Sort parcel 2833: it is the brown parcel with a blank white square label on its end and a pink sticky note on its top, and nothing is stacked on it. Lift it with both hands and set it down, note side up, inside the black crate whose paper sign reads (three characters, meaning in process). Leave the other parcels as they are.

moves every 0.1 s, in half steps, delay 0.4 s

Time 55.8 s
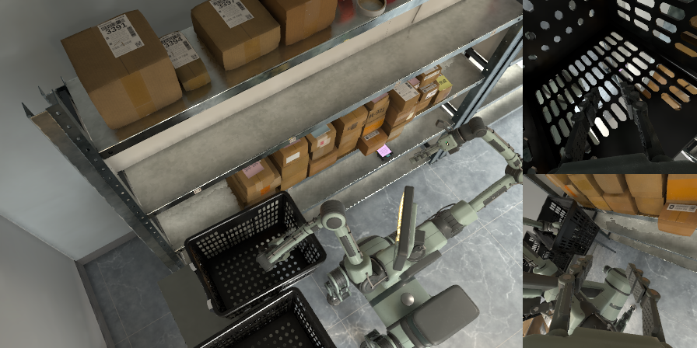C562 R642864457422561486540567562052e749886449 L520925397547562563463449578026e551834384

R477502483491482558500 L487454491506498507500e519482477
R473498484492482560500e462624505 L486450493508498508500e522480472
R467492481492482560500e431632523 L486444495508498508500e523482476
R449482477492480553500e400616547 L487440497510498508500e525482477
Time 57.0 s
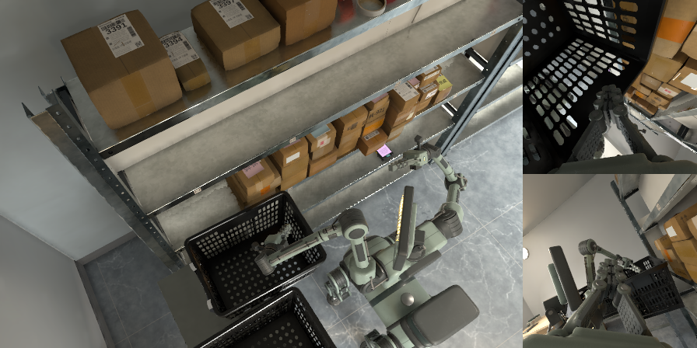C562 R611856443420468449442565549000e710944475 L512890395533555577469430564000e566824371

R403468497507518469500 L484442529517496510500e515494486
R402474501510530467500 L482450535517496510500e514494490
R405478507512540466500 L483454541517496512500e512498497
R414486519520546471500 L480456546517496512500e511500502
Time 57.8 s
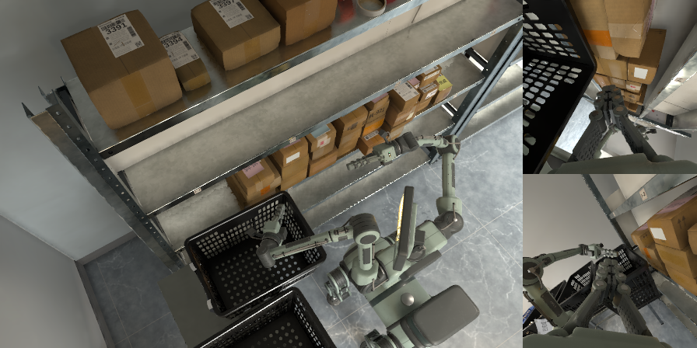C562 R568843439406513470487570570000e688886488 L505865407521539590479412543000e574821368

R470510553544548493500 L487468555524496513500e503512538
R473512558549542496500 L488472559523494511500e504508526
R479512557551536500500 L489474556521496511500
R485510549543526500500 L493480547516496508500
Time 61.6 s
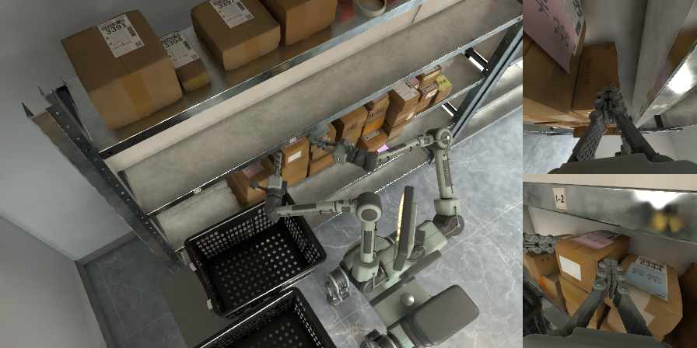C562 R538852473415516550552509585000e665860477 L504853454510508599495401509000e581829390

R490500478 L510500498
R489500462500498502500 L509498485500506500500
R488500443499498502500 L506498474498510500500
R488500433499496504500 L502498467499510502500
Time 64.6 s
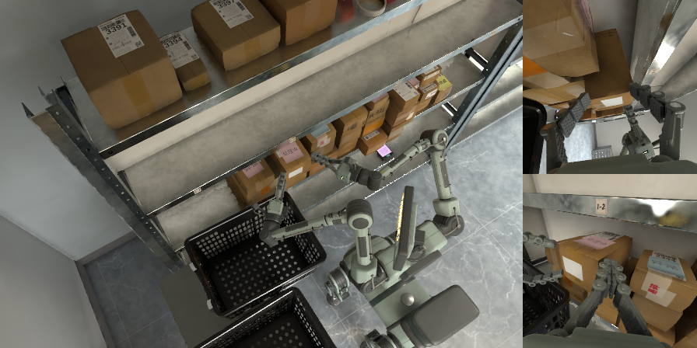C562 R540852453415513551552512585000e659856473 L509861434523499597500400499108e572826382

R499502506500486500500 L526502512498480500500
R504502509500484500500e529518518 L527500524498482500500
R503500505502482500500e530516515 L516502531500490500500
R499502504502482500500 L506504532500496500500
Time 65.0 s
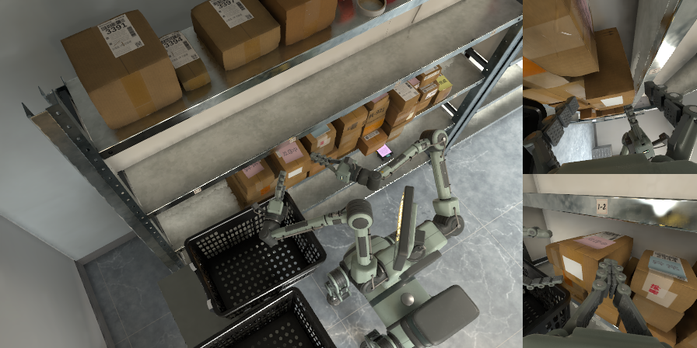C562 R540852453414513550551512585000e660857474 L509861434523499597500400499116e574826383

R499502506500484500500 L503502530
R501500504 L503500522
R498498499 L503498512
hold
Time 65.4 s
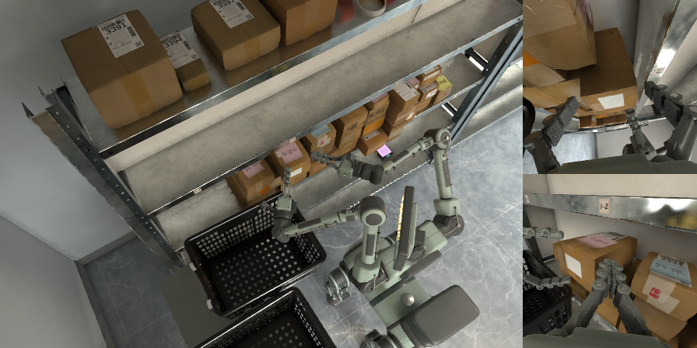C562 R540852454409513538540511591000e666861478 L514861439512500599500400500116e584827386

R498500499 L500500502
hold
L500500500500500500477
hold
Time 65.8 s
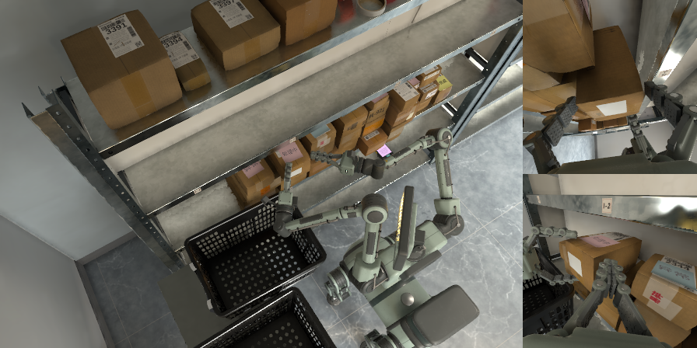C562 R540852455407513533535512593000e667863479 L514861443512500599500400500116e585828388

hold
hold
hold
hold
hold
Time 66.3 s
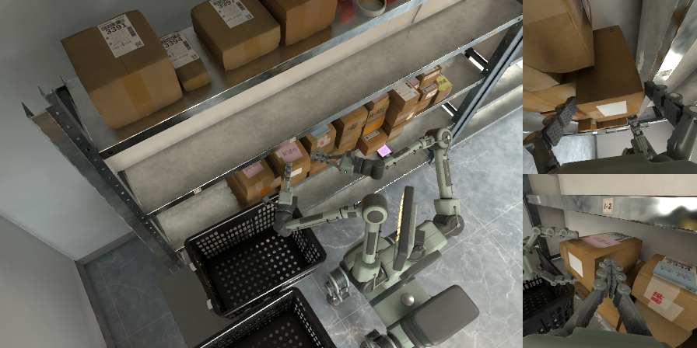C562 R540852455407513533535512593000e667863479 L514861443512500599500400500116e585828388

hold
hold
hold
hold
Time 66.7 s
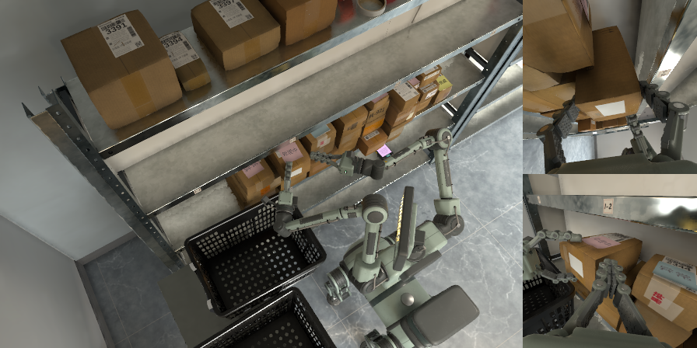C562 R540852455407513533535512593000e667863479 L514861443512500599500400499100e585828388

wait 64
R496500499 L503502505
R493500496 L507500504498500499500
R495490489493502498500 L508490498493504498500
R496478476488506495500 L507478486488510495500
R495464462482510492500 L506466474484514492500
R497456453477512491500 L506456468479516491500
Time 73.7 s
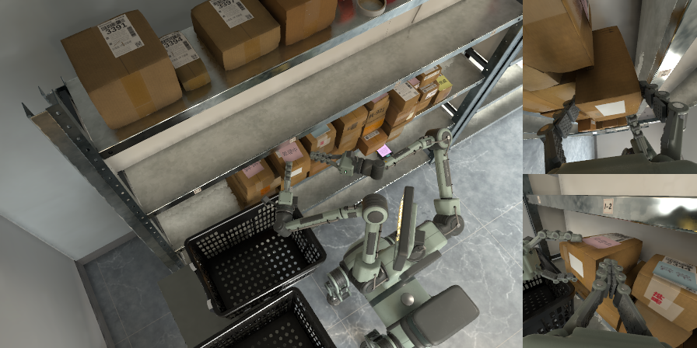C562 R539852455407513534535512593000e666863479 L514861443511500599500400500101e586828388

R501456452473514490500e467446450 L508454465480518493500e489486470
R503458452471514491500 L512454464482518494500e486486468
R505460452471512491500 L513458462485516496500
R507466453473510492500 L516464463489514497500
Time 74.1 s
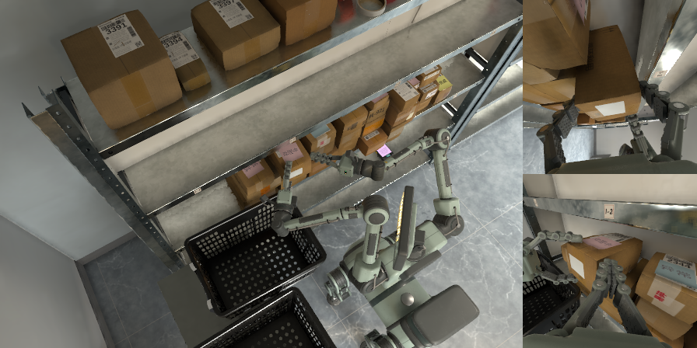C562 R539847450410522538542520589000e661854472 L515856439518509598494401510101e585826384

R504478458482508492500 L513478470497510497500
R499490463492506492500 L510490475506508499500
R497496478 L507494486508506500500
L507494496
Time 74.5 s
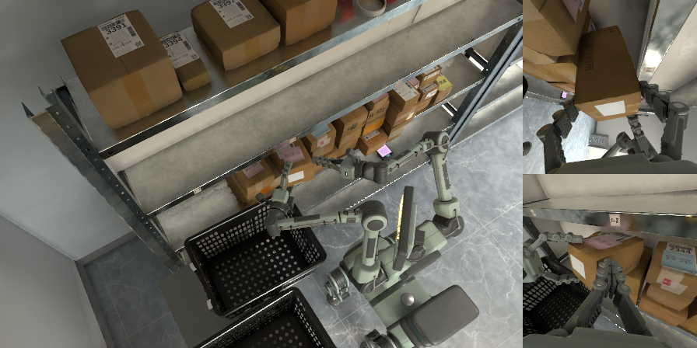C562 R541838440417538540553534578000e655845462 L516848431530523592490404527101e582824378

hold
hold
R495502495500500500500
L506496499
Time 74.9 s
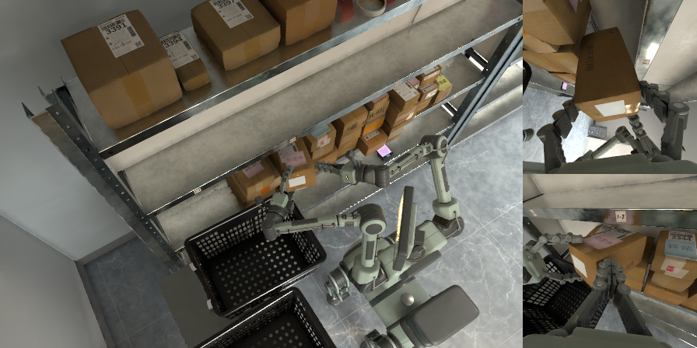C562 R542836434420544541558535574000e652842458 L517846426534522591488404527101e580823376

hold
hold
hold
hold
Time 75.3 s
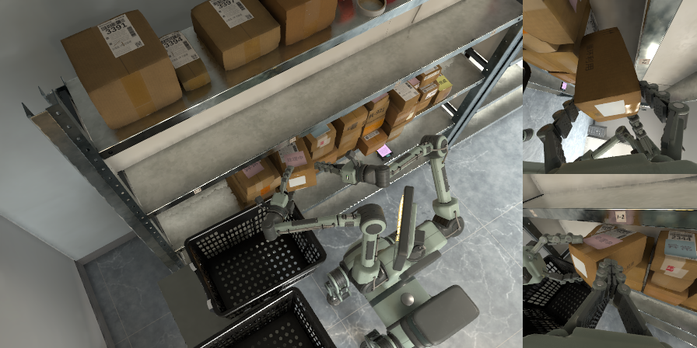C562 R542836434421544542558535573000e652842457 L517846427534522591488405527101e580823376

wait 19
R503492489503502497500 L513490495506504499500
R508482484507504494500 L520484489505504495500
R508474484504504491500 L521476487498504490500
R506468492500502490500 L520470491489506488500
R502468500496498491500 L515466494481504490500
R498470500493496496500 L513464493479500491500e509496487
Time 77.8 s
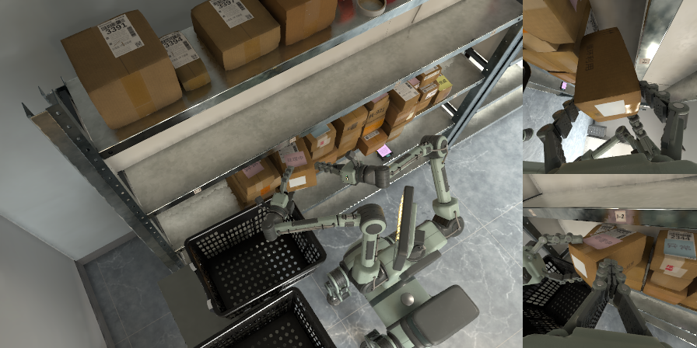C562 R543835433422545543560533573000e651840455 L518846426535520591487404526101e581823375

R496468499491492498500 L510460489480496493500e510494483
R491468498489488498500 L506456484480494495500e510494483
R487470497487486499500 L502458483482490494500e509496485
R483472498487484499500 L500460484482488494500e506496484
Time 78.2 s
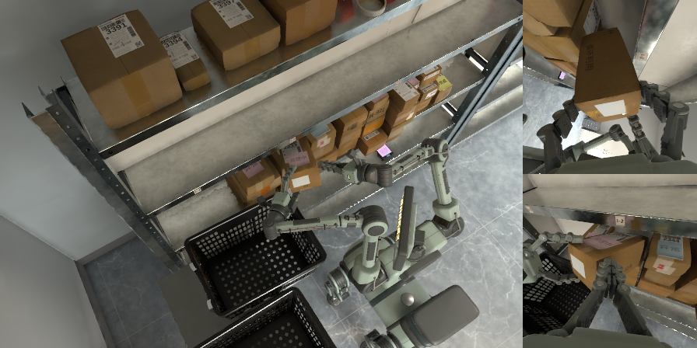C562 R544828432426552543563530572000e649837450 L520840424538529588478410539101e582822374

R481474496487482499500 L500460482482488494500e502496483
R478476495489482498500 L497462480484488494500e500496484
R472482496492480500500 L493470481486486493500e499496486
R468488494494478501500 L489476480486484495500e500498492
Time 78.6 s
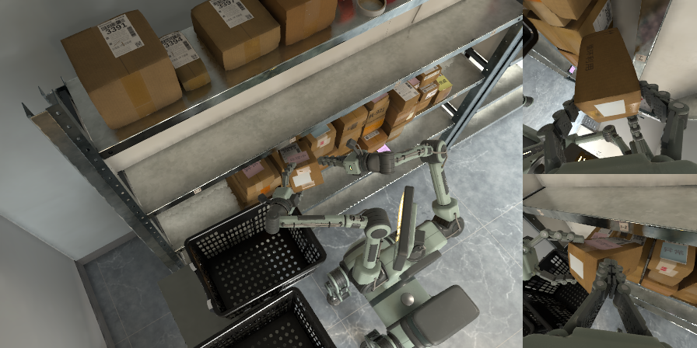C562 R543821432424557532557535574000e646838449 L520833421534542584470420552101e584821371

R461494493496476501500 L485480479489480497500e501500496
R453500491497474503500 L478484477489478497500e500500498
R443502485498472507500 L471488472489476498500
R436504483500472508500 L464490472491474498500
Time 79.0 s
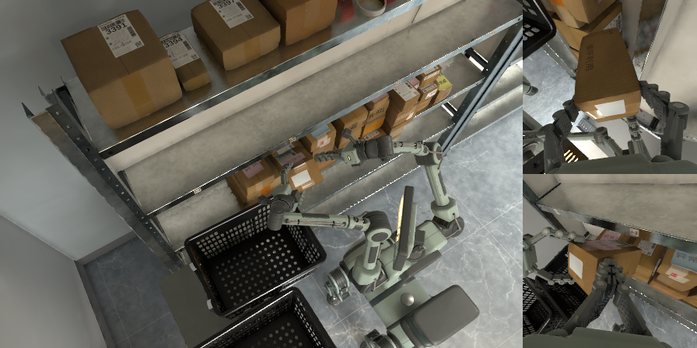C562 R540816432422560518549540578000e643838447 L519827417528552581461429559101e583821369

R430504474503470512500 L458490465492472500500
R423504463504468516500 L452488456492472502500
R420506450505468519500 L449490444492474502500e480498484
R419510437503470520500 L449494434492474502500e478498479
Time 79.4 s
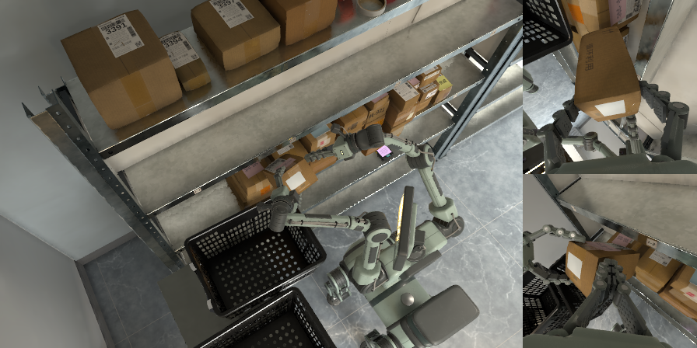C562 R528815431419558499530543585000e633843445 L512824410513561578446438557101e582821369

R430524424499474513500 L457510426491476498500e486498483
R445544419497478505500 L471532423493480496500e493498487
R462564421498486499500 L480554427494486493500e496498491
R474578428496494491500 L487570437496494491500e492500494
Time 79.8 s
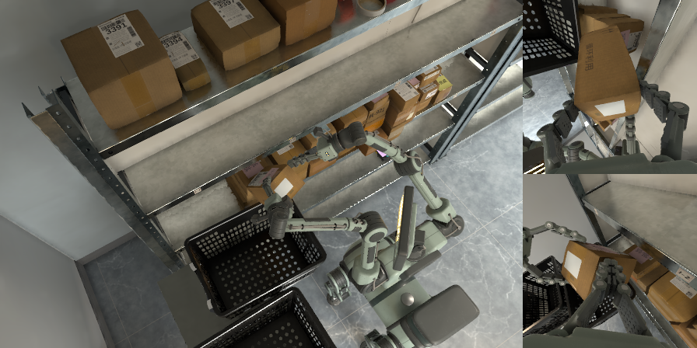C562 R512816424415549481505543590000e622848439 L501823399496567574435442549101e577821367

R483588440494500483500e484526512 L488584451496502491500e486500495
R488596451490506478500e488524509 L489592464498508492500e480502495
R494600460488512476500e488524511 L490596476499514494500e474504494
R498602467488516474500 L490598484499518494500e468506495
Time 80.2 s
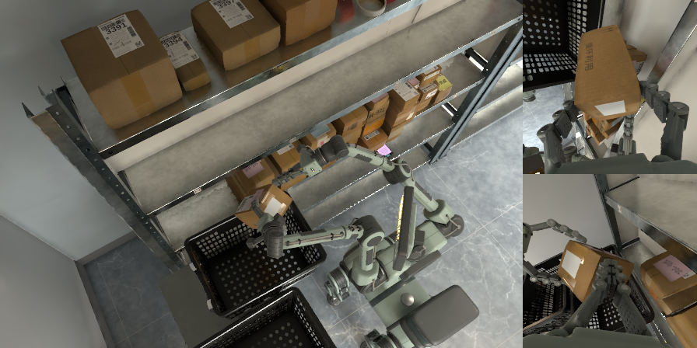C562 R502827409417548470494545589000e615855438 L494833382490572569426448543101e575820365

R502602473488518474500 L491600490499520496500e464506496
R502604475486518475500 L492602492499520496500e462506497
R505604480486520475500 L495602495500520498500e460508495
R506604484486520475500 L495602497500520498500
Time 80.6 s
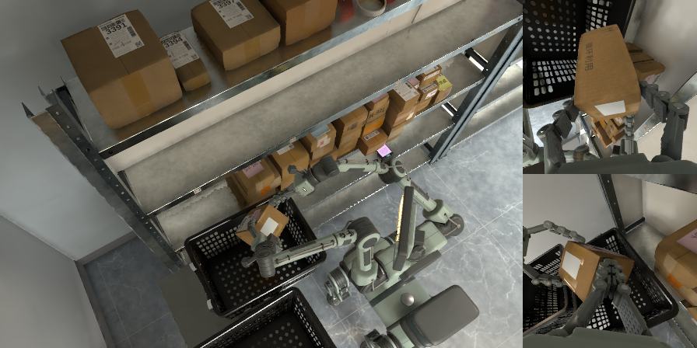C562 R500848400424558472508551586000e613860441 L491854374499574568426454549101e569821363

R509602485484518475500 L496602499501520498500e446524522
R509602487484516477500 L498602499501518498500
R508598492486516477500 L500600500503514497500
R511590493488514478500 L504594501505512497500
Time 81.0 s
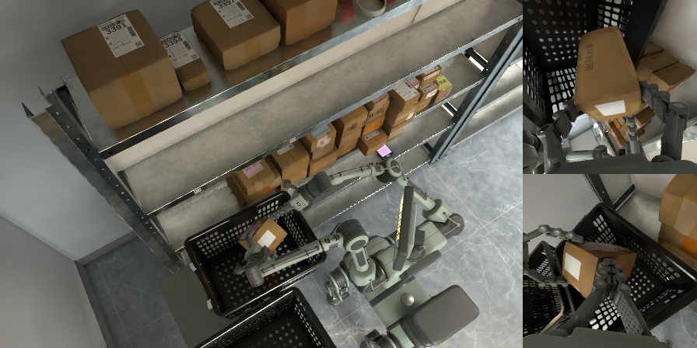C562 R500871397432570478531555577000e611866444 L488877372510574566432456559101e559823363

R509580496491510480500e488526503 L506584501505508497500e458518490
R506572499493506481500e490524500 L509574502505506495500e464516486
R504554501495502487500e489522498 L509554502505504495500e471514491
R504534501498500490500 L507536502503502497500
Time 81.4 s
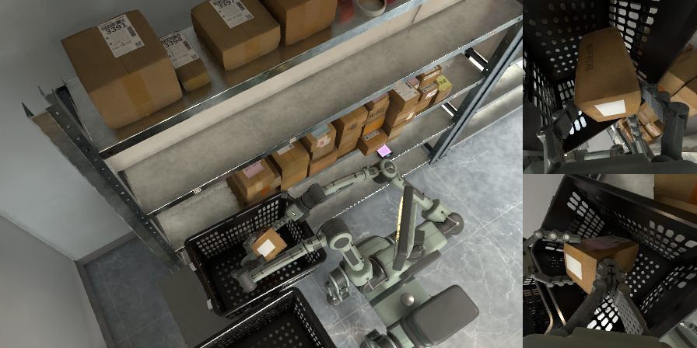C562 R502892395442578478550556566000e608874447 L487899372520573566439457566101e547829365

R502516501 L506516501
hold
R500498498 L502496501502500500500
hold
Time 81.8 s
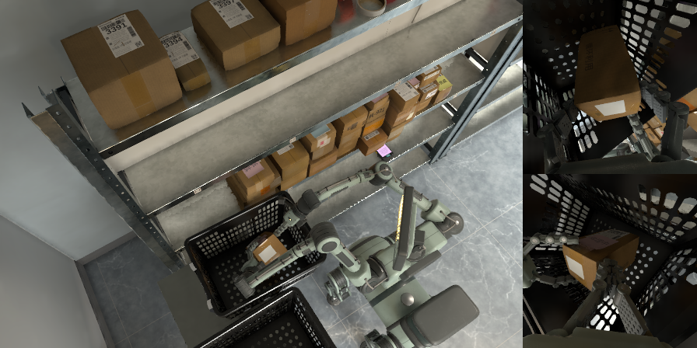C562 R503906395450583476559552562000e607878447 L489914372525570567440457567101e541832364

hold
hold
hold
hold
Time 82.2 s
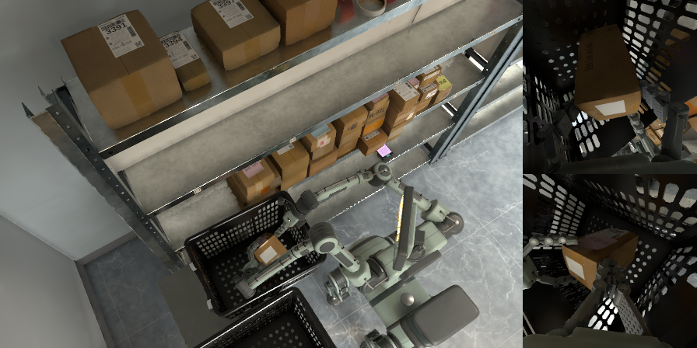C562 R504908395452584476560551562000e606878447 L489916372525570567439458567101e541832364

hold
L500498500
L500502500
L500506502
L502510501
L502510501
L502506500
L502504500
R500498500 L502504500
